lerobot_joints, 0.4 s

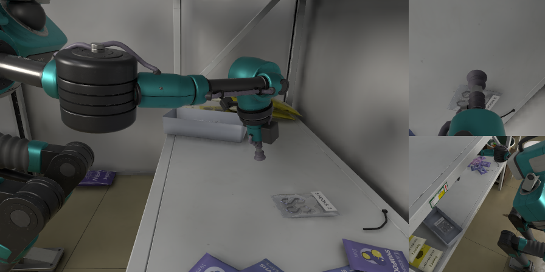R joints 130 27 -85 59 -94 72 -106, 685 -98 495, 21 18 -96, 65 71 27, 40. Torso joints 15. Camera 550 -666 759, 2 93 -36, 100 -1 3
{"j1.pos": 130.0, "j2.pos": 27.2, "j3.pos": -84.7, "j4.pos": 59.3, "j5.pos": -94.3, "j6.pos": 72.3, "j7.pos": -105.9, "grip.pos": 100, "t1.pos": 14.5}

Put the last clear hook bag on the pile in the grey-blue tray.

{"j1.pos": 128.4, "j2.pos": 30.1, "j3.pos": -82.0, "j4.pos": 45.6, "j5.pos": -91.2, "j6.pos": 71.4, "j7.pos": -123.5, "grip.pos": 100, "t1.pos": 14.5}
